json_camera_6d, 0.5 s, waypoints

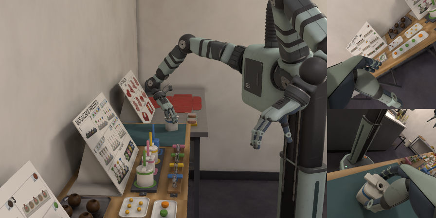R 40 50 2001, 24 91 35, 39 24 -89, 62, tips 13 2 105, 20 77 106, 6 76 106, -8 34 55. L 276 82 1013, 2 96 26, 97 -8 23, 81, tips 13 10 103, 18 -89 104, 3 -89 105, -11 -90 102. Base. Camera 625, -2 -96 -26
{"right": {"position": [0.040, 0.050, 2.001], "rotation": [0.891, -0.346, 0.294, 0.387, 0.241, -0.890], "gripper": 0.062, "thumb": [0.013, 0.002, 0.105], "index": [0.020, 0.077, 0.106], "middle": [0.006, 0.076, 0.106], "ring": [-0.008, 0.034, 0.055]}, "left": {"position": [0.276, 0.082, 1.013], "rotation": [-0.247, -0.253, 0.935, 0.969, -0.081, 0.234], "gripper": 0.081, "thumb": [0.013, 0.010, 0.103], "index": [0.018, -0.089, 0.104], "middle": [0.003, -0.089, 0.105], "ring": [-0.011, -0.090, 0.102]}, "base": [0.000, 0.000, 0.000]}

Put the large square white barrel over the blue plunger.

{"right": {"position": [0.040, 0.050, 2.001], "rotation": [0.891, -0.346, 0.294, 0.387, 0.242, -0.890], "gripper": 0.047, "thumb": [0.013, 0.008, 0.105], "index": [0.020, 0.068, 0.106], "middle": [0.006, 0.070, 0.106], "ring": [-0.008, 0.034, 0.055]}, "left": {"position": [0.276, 0.082, 1.013], "rotation": [-0.247, -0.252, 0.936, 0.969, -0.081, 0.234], "gripper": 0.081, "thumb": [0.013, 0.010, 0.103], "index": [0.018, -0.089, 0.104], "middle": [0.003, -0.089, 0.105], "ring": [-0.011, -0.090, 0.102]}, "base": [0.000, 0.000, 0.000]}
